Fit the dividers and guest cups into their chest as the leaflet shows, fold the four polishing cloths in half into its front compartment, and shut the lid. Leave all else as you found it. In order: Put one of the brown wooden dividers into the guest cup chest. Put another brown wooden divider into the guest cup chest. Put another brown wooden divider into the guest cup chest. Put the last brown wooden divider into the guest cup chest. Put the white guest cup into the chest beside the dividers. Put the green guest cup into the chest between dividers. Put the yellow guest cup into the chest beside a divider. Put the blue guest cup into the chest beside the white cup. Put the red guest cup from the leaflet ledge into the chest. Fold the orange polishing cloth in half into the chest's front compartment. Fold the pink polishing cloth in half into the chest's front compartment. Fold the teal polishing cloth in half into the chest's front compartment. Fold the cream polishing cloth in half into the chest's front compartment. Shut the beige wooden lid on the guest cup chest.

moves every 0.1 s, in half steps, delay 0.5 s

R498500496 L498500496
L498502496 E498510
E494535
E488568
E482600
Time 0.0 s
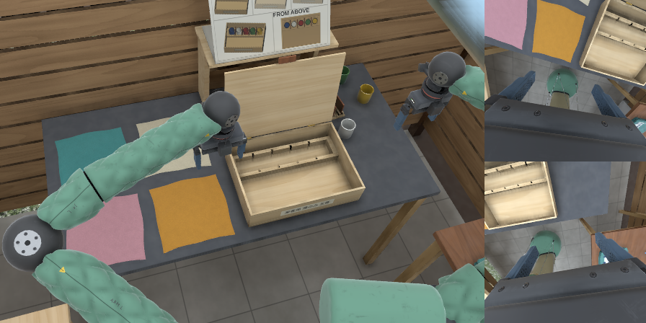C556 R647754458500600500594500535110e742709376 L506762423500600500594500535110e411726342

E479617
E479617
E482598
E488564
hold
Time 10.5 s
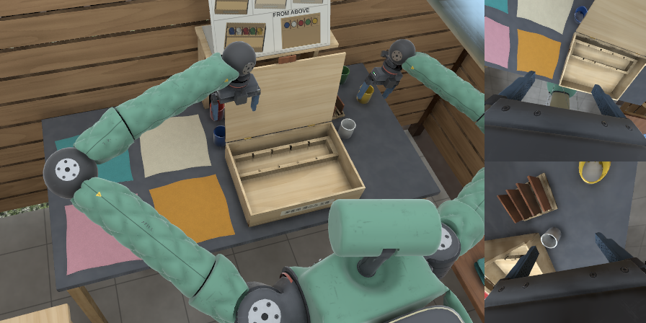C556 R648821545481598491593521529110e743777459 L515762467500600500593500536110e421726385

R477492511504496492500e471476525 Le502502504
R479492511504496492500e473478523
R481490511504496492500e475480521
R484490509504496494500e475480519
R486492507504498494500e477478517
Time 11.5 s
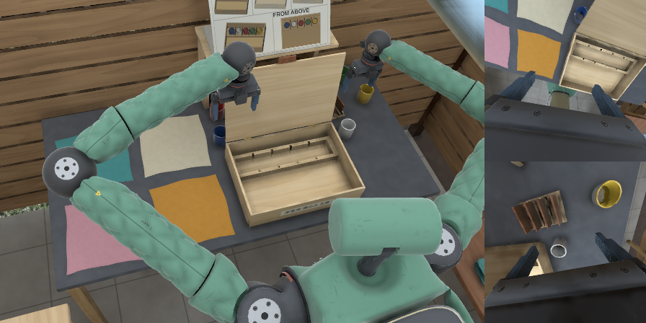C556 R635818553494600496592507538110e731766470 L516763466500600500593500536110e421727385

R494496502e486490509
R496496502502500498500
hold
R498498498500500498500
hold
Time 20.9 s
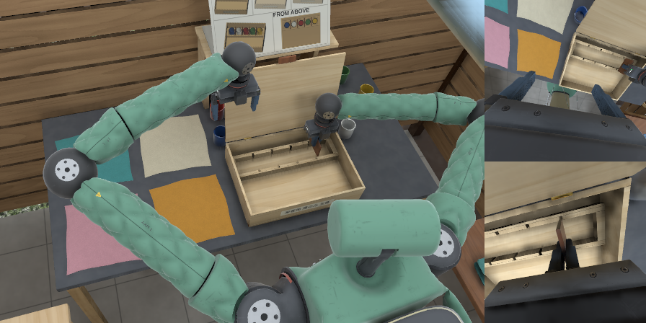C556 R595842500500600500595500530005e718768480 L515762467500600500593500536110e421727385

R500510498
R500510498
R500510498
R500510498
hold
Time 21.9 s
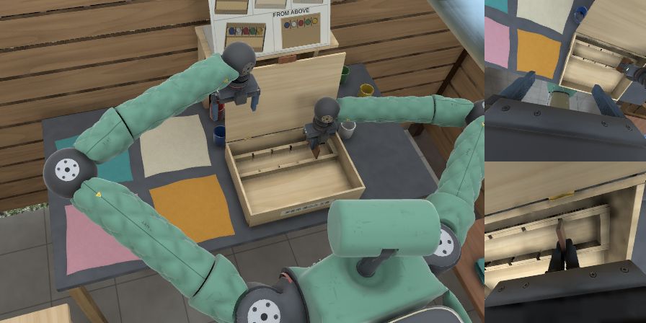C556 R595847500500600500595500530005e717770480 L515762467500600500593500536110e421727385

R498510498
R498510498
R500510498
R500512498
R500510498
R500510498
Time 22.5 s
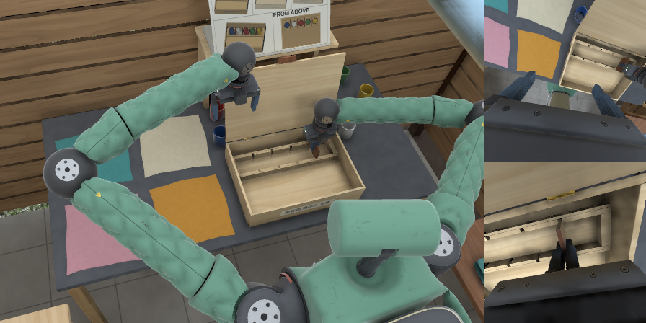C556 R595848500500600500595500530005e717771480 L515762467500600500593500536110e421727385

R500510498
hold
hold
hold
R498502498
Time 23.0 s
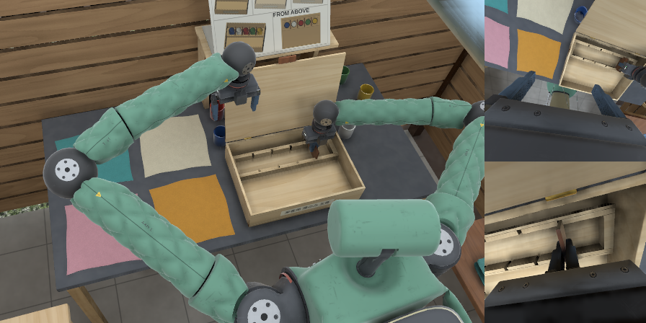C556 R595851500500600500595500530005e717772481 L515762467500600500593500536110e421727385

R498504498
R500506498
R500506498
R500508498
R500510498
hold
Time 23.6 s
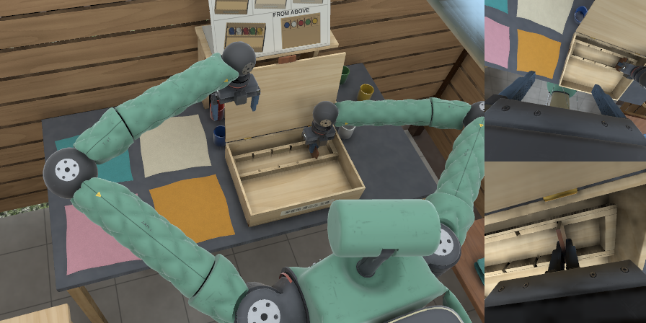C556 R595852500500600500595500530005e717773481 L515762467500600500593500536110e421727385

hold
R500514496
R500516496
R500518496
R500522496
R500524496
R500528496
hold
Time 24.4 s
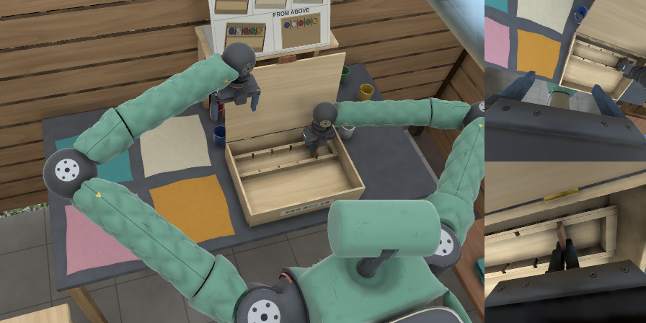C556 R595853500500600500595500530005e717773481 L515762466500600500593500536110e421727385

hold
R500522496
R500516496e494500504
R500510496
R500506496
R500500496
R500494496
hold
R500496498
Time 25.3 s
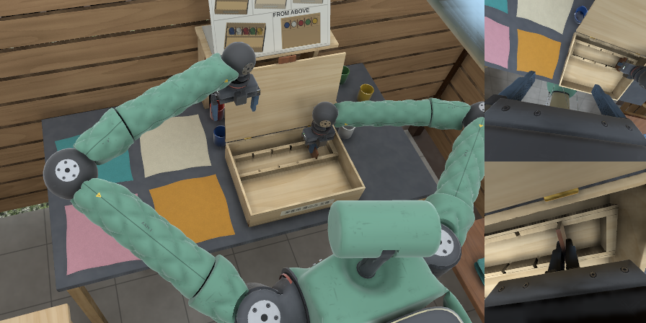C556 R595853500500600501595500530005e716772481 L515763467500600500593500536110e421727385

hold
hold
hold
hold
R500502498
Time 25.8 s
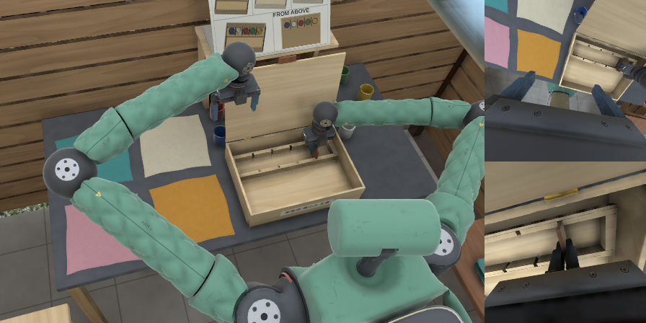C556 R595852500500600500595500530005e717772481 L515762467500600500593500536110e421726385

hold
hold
hold
R500504498
hold
R500506498
R498506498
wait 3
R500504498500500500521
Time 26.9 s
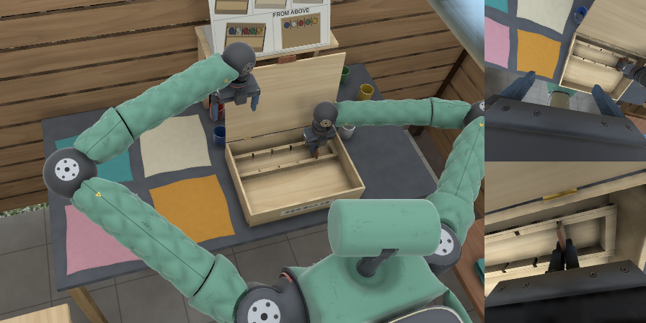C556 R595852500500600500595500530005e717772481 L515762467500600500593500536110e421726385

hold
hold
hold
hold
hold
R500482498
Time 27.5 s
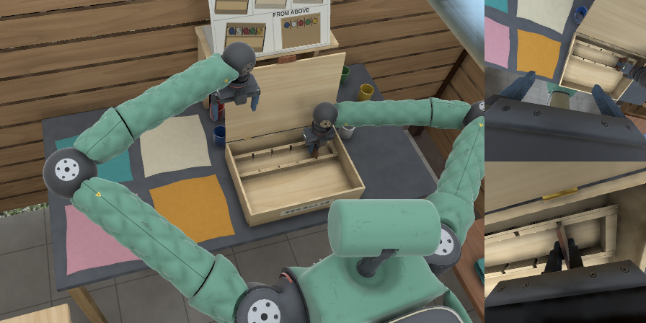C556 R595853500500600500596500530026e717773481 L515762467500600500593500536110e421726385

R500464498
R498450498
R498444498
R500442500e498472500
R504444500
R518450503
R538460506
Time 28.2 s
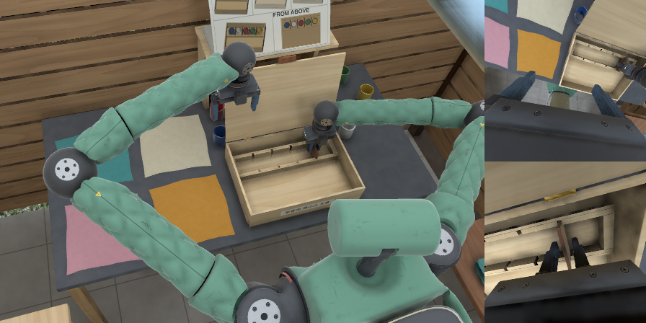C556 R595848500500600500595500530026e717770480 L515762467500600500593500536110e421726385

R561474513
R581488518
R597496523
R601498523e569506441
R601498523e563504441
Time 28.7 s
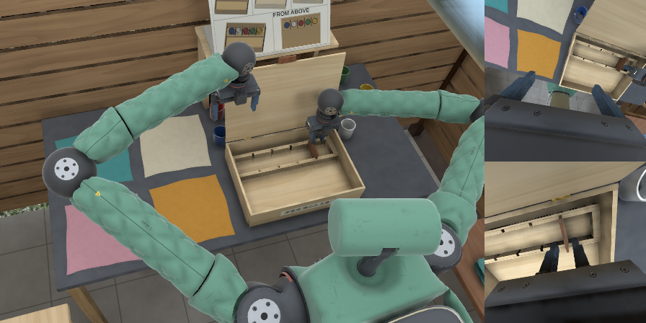C556 R597834501500600500596500530026e722765477 L515763467500600500593500536110e421726385

R599500527e557504443
R590502542500498498500
R575504562
R534510580500496500500
R499516594500494500500
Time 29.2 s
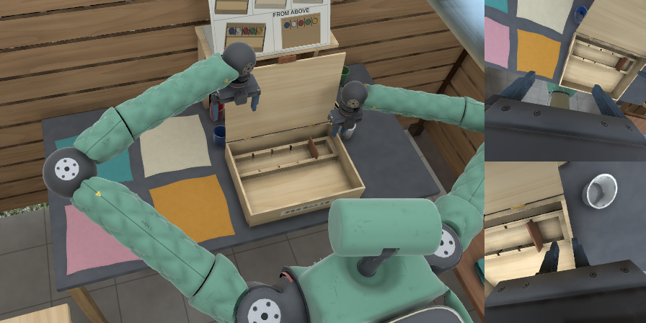C556 R620831506499600500595500530026e740766462 L516762467500600500593500536110e421726385

R471516599e443494559
R463516596502494498500e433492565
R464514584e435496559
R468514575502496500500e444502549
R469512559502496500500
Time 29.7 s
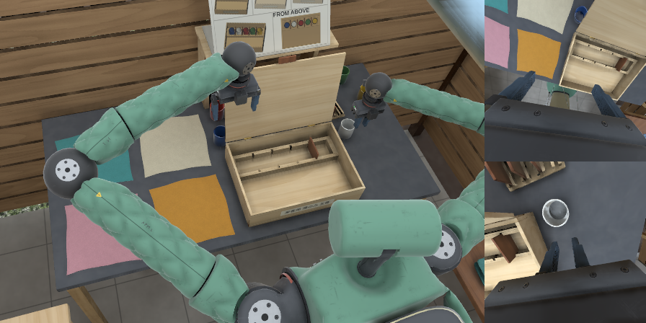C556 R637832522499600500595501532026e744768459 L516762466500600500593500536110e421727385

R468514543502496500500
R465520524502496500500
R465518516502496500500
R465518510500496500500
R469520511
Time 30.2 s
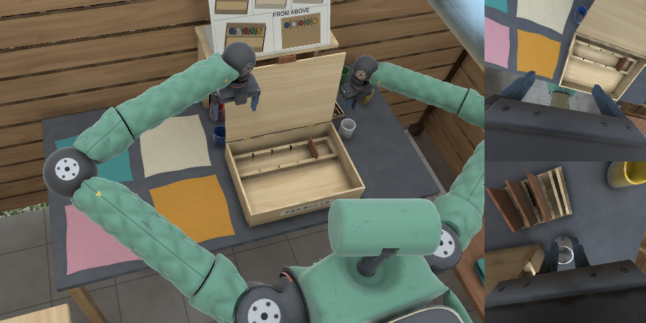C556 R630836545500600500593500536026e730767471 L516762467500600500593500536110e421726385

R475522513500498500500
R483522517
R489522519
R491522520
R491524516
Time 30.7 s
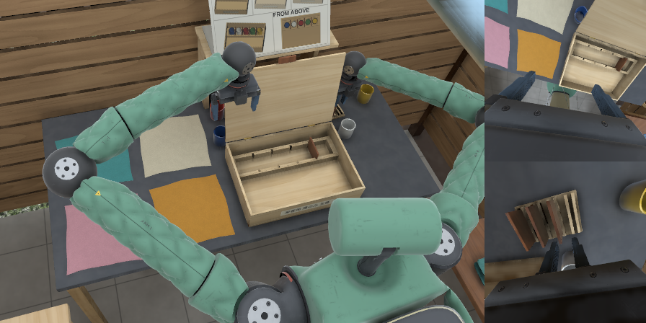C556 R621841551500600500592500539026e721769478 L515762467500600500593500536110e421726385

R491526514e477506513 Le504504504
R496526508
R498522502
R500514498
hold
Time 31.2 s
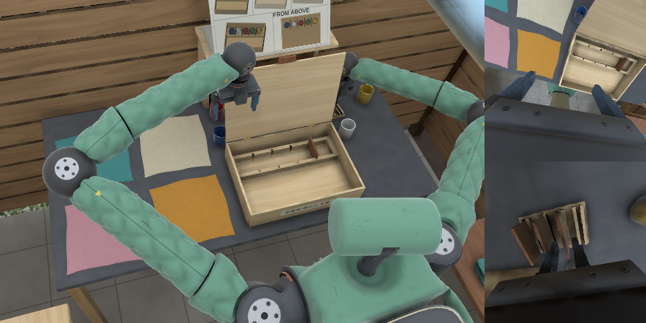C556 R618847556500600500592500540026e716771481 L516762467500600500593500536110e421726385

R498500498
hold
hold
hold
hold
